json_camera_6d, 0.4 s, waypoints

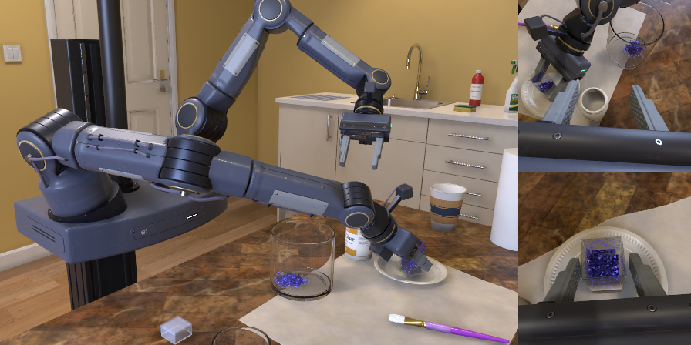R 329 183 960, 67 55 50, 46 23 -86, 57. L 224 -24 1013, -26 85 -46, -93 -10 35, 59. Camera 457, 1 -97 -26
{"right": {"position": [0.329, 0.183, 0.960], "rotation": [0.586, -0.805, 0.095, 0.456, 0.230, -0.860], "gripper": 0.057}, "left": {"position": [0.224, -0.024, 1.013], "rotation": [-0.251, -0.517, -0.818, -0.932, -0.099, 0.349], "gripper": 0.059}}

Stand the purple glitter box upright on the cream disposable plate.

{"right": {"position": [0.328, 0.179, 0.958], "rotation": [0.586, -0.805, 0.095, 0.456, 0.231, -0.859], "gripper": 0.057}, "left": {"position": [0.224, -0.024, 1.013], "rotation": [-0.251, -0.517, -0.818, -0.932, -0.099, 0.349], "gripper": 0.059}}
